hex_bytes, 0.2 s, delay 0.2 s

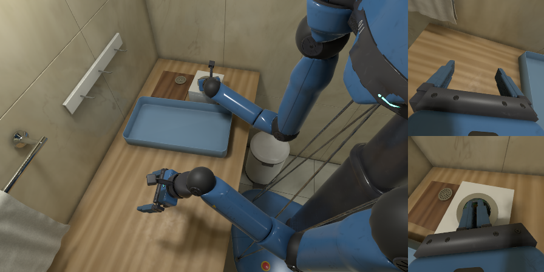R -17 825 883, -12 57 81, 99 0 15, 11. L -203 719 278, -78 62 11, 14 0 99, 94. Base. Camera 1700, -3 83 56, 100 4 0

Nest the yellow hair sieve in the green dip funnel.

800800800800800800B96800800800800800800000800800800
